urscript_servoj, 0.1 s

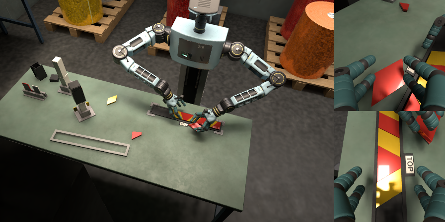R joints 79 42 -104 119 -98 41 -107, 366 9 56, -1 58 -82, 100 2 0, 89, tips 19 -53 131, 19 53 131, -19 53 131, -19 -53 131. L joints 53 73 -83 125 -116 21 -89, 448 129 74, 46 -64 -62, -81 -58 0, 45, tips 19 31 131, 19 -30 131, -19 -32 131, -19 32 131. Torso joints 641. Base. Camera 1286 153 1297, -58 -14 -80, -30 95 5
servoj([1.3861, 0.7397, -1.8172, 2.0704, -1.7057, 0.7199, -1.8728]) # right
rq_move(51) # right
set_thumb([0.019, -0.053, 0.131]) # right
set_index([0.019, 0.053, 0.131]) # right
set_middle([-0.019, 0.053, 0.131]) # right
set_ring([-0.019, -0.053, 0.131]) # right
servoj([0.9329, 1.2789, -1.4479, 2.1816, -2.0312, 0.3741, -1.5505]) # left
rq_move(153) # left
set_thumb([0.019, 0.031, 0.131]) # left
set_index([0.019, -0.030, 0.131]) # left
set_middle([-0.019, -0.032, 0.131]) # left
set_ring([-0.019, 0.032, 0.131]) # left
set_torso([0.641])
set_base([0.000, 0.000, 0.0000])

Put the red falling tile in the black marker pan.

servoj([1.4227, 0.7541, -1.7866, 2.1021, -1.6639, 0.7589, -1.8640]) # right
rq_move(49) # right
rq_move(152) # left
set_index([0.019, -0.031, 0.131]) # left
set_middle([-0.019, 0.008, 0.115]) # left
set_ring([-0.019, -0.008, 0.115]) # left
set_base([0.000, 0.000, -0.0001])
